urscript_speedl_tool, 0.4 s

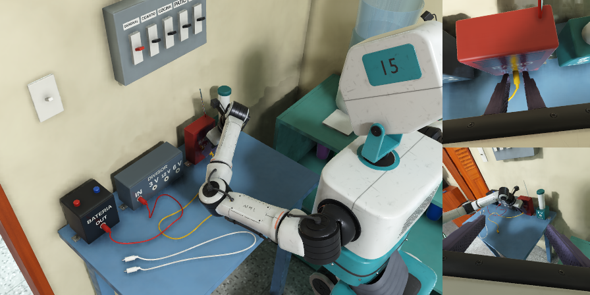R 463 717 1156, -92 39 -8, 9 39 92, 128. L -30 1060 1138, -34 89 29, 66 1 75, 27. Base. Camera 1111, 1 68 74, 100 -1 0

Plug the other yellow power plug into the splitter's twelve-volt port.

speedl(in_tool([0.000, 0.000, 0.000, 0.00, 0.00, 0.00]), a=5) # right
rq_move(0) # right
speedl(in_tool([-0.010, -0.009, -0.054, -0.02, 0.00, 0.03]), a=5) # left
rq_move(201) # left
set_base([-0.001, 0.000, 0.000])
